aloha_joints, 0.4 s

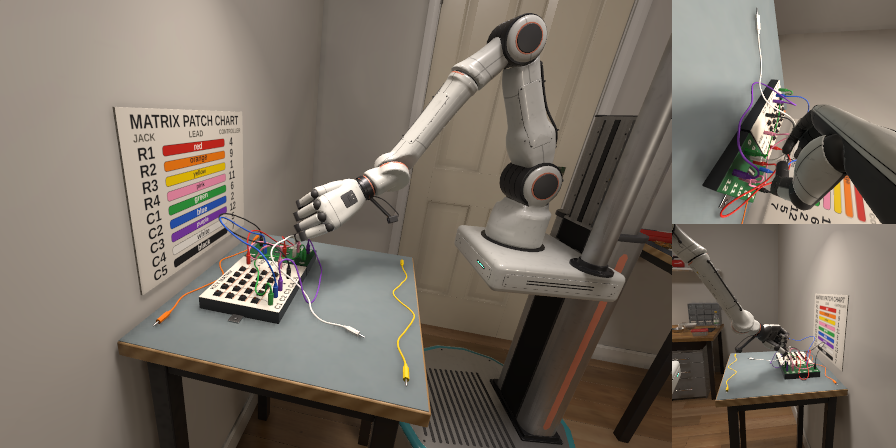R joints -8 18 130 -20 -36 -39, 679 117 105, 75 -26 -60, 33 95 0, 5, tips 25 48 154, 25 86 156, 9 62 106, -14 57 94, -30 55 84. Torso joints 516. Base. Camera 587 861 413, 0 -94 -34, -100 -3 9
[-0.134, 0.312, 2.269, -0.341, -0.632, -0.686, 0.04, 0.025, 0.048, 0.154, 0.025, 0.086, 0.156, 0.009, 0.062, 0.106, -0.014, 0.057, 0.094, -0.030, 0.055, 0.084, 0.516, 0.000, 0.000, 0.000]

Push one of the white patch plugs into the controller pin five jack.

[-0.132, 0.367, 2.256, -0.293, -0.680, -0.721, 0.04, 0.025, 0.048, 0.154, 0.026, 0.086, 0.156, 0.009, 0.062, 0.105, -0.014, 0.057, 0.093, -0.030, 0.055, 0.085, 0.516, 0.000, 0.000, 0.000]
